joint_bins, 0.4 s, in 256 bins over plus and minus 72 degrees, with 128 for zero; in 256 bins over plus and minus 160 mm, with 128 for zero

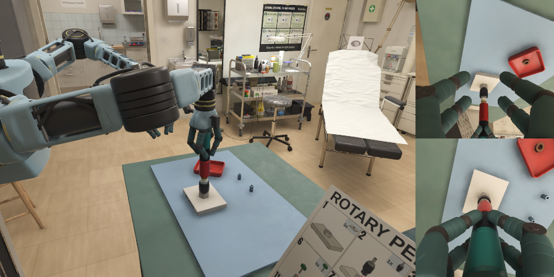R joints 106 30 -105 84 -76 85 -146, 530 -130 1051, 1 0 -100, 95 30 1, 6, tips 19 -11 131, 19 11 131, -19 12 131, -19 -12 131. L joints 121 49 -127 113 -61 44 62, 470 100 1034, 13 -48 -87, 97 26 0, 36, tips 19 26 131, 19 -26 131, -19 -26 131, -19 26 131. Torso joints 740. Base. Camera 221 -753 1407, 41 81 -41, 89 -45 2

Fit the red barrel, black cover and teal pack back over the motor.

126 128 127 128 126 126 128 0 128 128 128 129 128 127 129 129 128 129 128 128 128 128 128 128 128 128 128 82 128 128 128 128 128 128 128 128 128 128 128 128 128 128 128 128
